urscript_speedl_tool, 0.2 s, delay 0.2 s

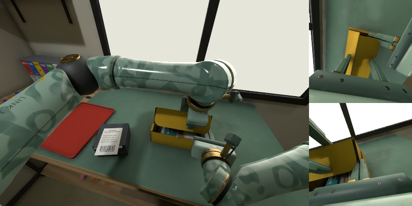R 196 353 277, 25 25 94, 96 3 -27, 2. L 131 296 292, 10 91 41, -21 42 -88, 56. Base. Head 14 38. Camera 456, 0 62 79, 100 0 0

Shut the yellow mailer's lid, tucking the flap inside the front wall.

speedl(in_tool([0.003, 0.005, -0.012, 0.04, -0.09, -0.02]), a=5) # right
rq_move(223) # right
speedl(in_tool([0.001, 0.007, -0.012, 0.00, 0.00, 0.00]), a=5) # left
rq_move(126) # left
set_base([0.000, 0.000, 0.00])
set_head([0.00, 0.00])
